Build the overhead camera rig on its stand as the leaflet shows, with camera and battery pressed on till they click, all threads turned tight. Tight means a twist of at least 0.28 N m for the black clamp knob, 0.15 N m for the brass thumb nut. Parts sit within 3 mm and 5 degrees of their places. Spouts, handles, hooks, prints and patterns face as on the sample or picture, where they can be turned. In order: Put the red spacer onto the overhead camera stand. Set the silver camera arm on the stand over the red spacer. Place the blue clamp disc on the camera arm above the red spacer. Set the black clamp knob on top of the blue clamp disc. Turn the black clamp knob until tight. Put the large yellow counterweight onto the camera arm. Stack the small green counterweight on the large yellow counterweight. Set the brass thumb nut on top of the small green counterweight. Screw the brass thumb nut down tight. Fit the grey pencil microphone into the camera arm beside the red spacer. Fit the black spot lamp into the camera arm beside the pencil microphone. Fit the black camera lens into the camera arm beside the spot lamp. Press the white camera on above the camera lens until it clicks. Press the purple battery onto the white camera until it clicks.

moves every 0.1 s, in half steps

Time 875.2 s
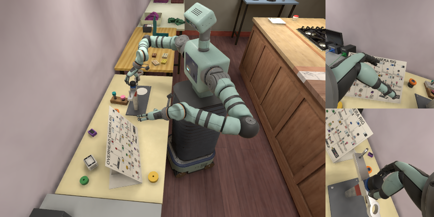C544 R447685503501600501416501446047t512510604i517569605m503569605e471647588 L479667410454557568584502555081t513510603i518411604m503411605e588643366

R502496502498394502500
R500496502498396500500
R500498502498396498500
R500498502498396498500
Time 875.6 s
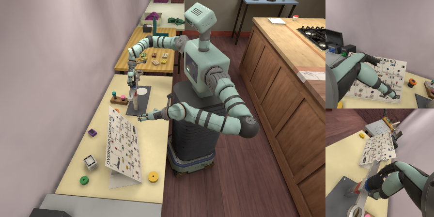C544 R447685504500600501480501402047t512510604i517569605m503569605e475650595 L479667409454557568584502555081t513510603i518411604m503411605e588643366

R500496502498396500500e483524462
R500496502498396500500
R502498502500394500500
R502498502500394500500t500505500i500495500m500495500
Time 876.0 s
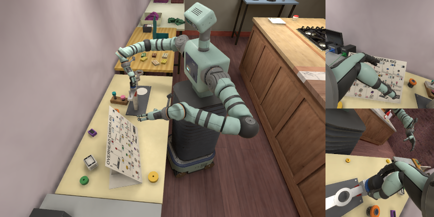C544 R447685504500600500556499417047t512510604i517569606m503569605e470653584 L479667410454557568583502555081t513510603i518411604m503411605e588643366

R502496502500396500500
R502496502500420502500t500505500i500495500
R502496502502462502500t500504500i500494500m500495500
R503496504502514502500t500504500i500499500m501500500
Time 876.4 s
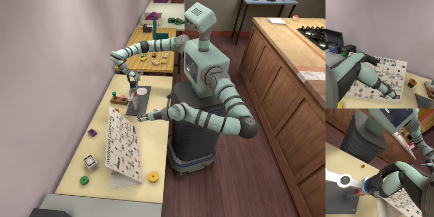C544 R447685503501600500586499450037t513514605i517564606m503564605e465650572 L479667409454557568584502555081t513510603i518411604m503411605e588643366

R503498504502568502500i500498500m501500500
R503498504500600500500t501510499i500494499m500498500
R503498504500610500500t502516497i500489498m500495499
R502498502500610500500m500494499
